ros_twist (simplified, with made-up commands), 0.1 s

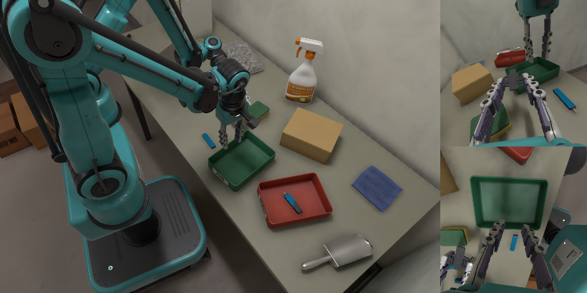R 408 -127 864, 1 -1 -100, -99 -15 0, 38. L 498 -3 870, -1 -97 -26, -100 1 0, 40. Camera 160 -622 1583, 23 54 -81, 92 -40 -1

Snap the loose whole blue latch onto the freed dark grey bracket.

right_twist: {linear: {x: -0.065, y: 0.146, z: -0.123}, angular: {x: 0.00, y: 0.00, z: 0.00}}
right_gripper: {position: 0.038}
left_twist: {linear: {x: 0.000, y: 0.000, z: 0.000}, angular: {x: 0.00, y: 0.00, z: 0.00}}
left_gripper: {position: 0.030}
